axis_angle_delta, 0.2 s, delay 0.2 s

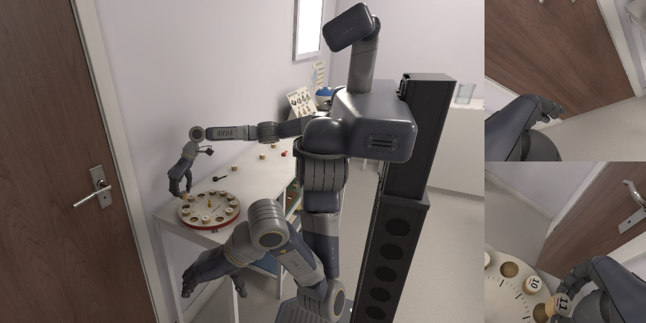R 618 64 889, 0 0 -100, 28 96 0, 23, tips 15 26 124, 23 65 126, 6 64 125, -10 43 56, -22 41 51. L 251 426 930, 0 0 -100, -98 -20 0, 96, tips 15 12 123, 21 -106 124, 4 -106 125, -13 -107 122, -28 -104 102. Base. Camera 11 767 1430, 40 -82 -42, -91 -42 -4

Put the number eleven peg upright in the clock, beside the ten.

right position: -0.1 -0.2 -3.6; rotation: -0.57 0.82 0.05 0.1; gripper: 0.8; thumb: 0.4 3.4 -1.3; index: -0.3 -2.2 -0.8; middle: 0.0 -1.5 -0.6; ring: 0.0 0.0 0.0; little: 0.0 0.0 0.0
left position: 0.0 0.0 0.0
base: 0.0 0.0 0.0
